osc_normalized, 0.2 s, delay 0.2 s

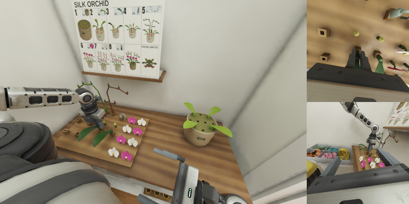R 202 125 180, -24 97 2, 89 21 42, 110. L 251 524 66, 4 1 -100, 36 -93 0, 14. Base. Head 35 36. Camera 111 51 520, 66 47 -59, 58 -82 0

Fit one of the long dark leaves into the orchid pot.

[0.000, 0.000, 0.000, 0.000, 0.000, 0.000, -1.00, 0.072, -0.141, 0.140, 0.014, 0.003, -0.157, 1.00, 0.000, 0.000, 0.000, 0.000, 0.000]
